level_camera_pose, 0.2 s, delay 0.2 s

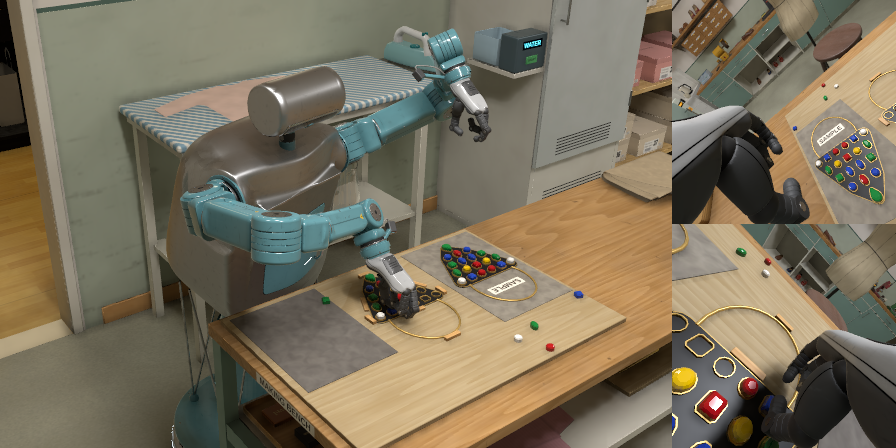R 142 999 1497, 0 100 0, 62 0 -78, 11, tips 17 29 106, 17 65 108, 7 44 68. L 315 726 1816, 0 100 -1, -65 1 76, 21, tips 16 -22 107, 17 -72 108, 6 -44 74. Base. Camera 1842, 0 46 89, 100 -1 0
R535750624500600500562500422011t500500500i500500500m500500500 L579681704500600499435501576021t500500500i500500500m500500500 B500500500

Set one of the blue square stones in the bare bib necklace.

R535755625500600500562500422011t501500501i500500499m499500505 L579682704500600499435500576021i499500500m500500499
